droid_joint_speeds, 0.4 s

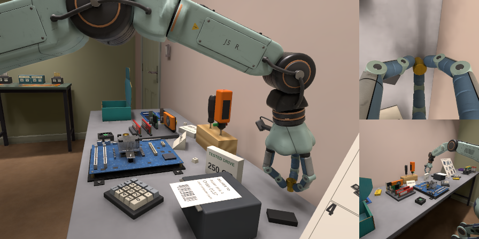R joints 16 55 47 8 56 10, 688 -190 53, 24 0 -97, 84 -49 21, 17, tips 0 -16 146, 14 8 146, -14 8 146. Torso joints 214. Base. Camera 293 -525 303, 33 91 -25, 94 -33 4

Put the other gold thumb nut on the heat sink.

[0.00, -0.05, 0.04, 0.00, 0.01, 0.00, 0.99, 0.000, 0.000, 0.000, 0.000, 0.000, 0.000, 0.000, 0.000, 0.000, 0.000, 0.000, 0.000, 0.000]
